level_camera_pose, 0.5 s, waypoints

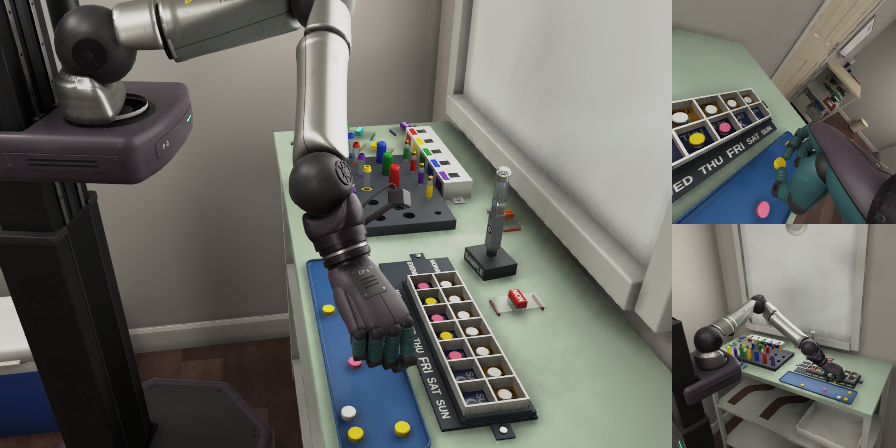R 57 525 541, 3 100 -5, 52 -6 -85, 4, tips 18 32 107, 18 59 108, 7 44 68, -10 40 61, -21 39 55. Base. Camera 571, 0 51 86, 100 1 0
R514631385503600495552494415004t500500500i500500500m500500500r500500500l500500500 B500500500

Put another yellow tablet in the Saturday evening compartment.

R540635386487596474581495442000t500502498i501496498m500500499r500501498l500501498
